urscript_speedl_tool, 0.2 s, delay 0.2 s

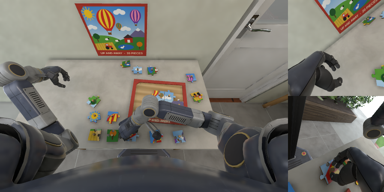R -69 602 96, 0 100 0, -87 0 -50, 18, tips 15 30 125, 24 63 126, 6 63 125, -10 40 66, -22 39 59. L -425 500 347, 0 100 0, 0 0 -100, 26, tips 15 -26 124, 24 -68 125, 6 -67 125, -10 -40 66, -21 -40 59. Base. Head 0 62. Camera 636, 0 88 47, 100 0 0

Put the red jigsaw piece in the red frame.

speedl(in_tool([0.000, 0.004, 0.005, 0.00, 0.00, 0.00]), a=5) # right
rq_move(236) # right
set_thumb([-0.004, 0.006, 0.005]) # right
set_index([0.000, -0.011, 0.003]) # right
set_middle([0.000, -0.003, 0.003]) # right
set_ring([0.000, 0.005, 0.004]) # right
set_little([0.000, 0.000, 0.000]) # right
speedl(in_tool([0.000, 0.000, 0.000, 0.00, 0.00, 0.00]), a=5) # left
rq_move(185) # left
set_thumb([0.000, 0.000, 0.000]) # left
set_index([0.000, 0.000, 0.000]) # left
set_middle([0.000, 0.000, 0.000]) # left
set_ring([0.000, 0.000, 0.000]) # left
set_little([0.000, 0.000, 0.000]) # left
set_base([0.000, 0.000, 0.00])
set_head([0.00, 0.00])
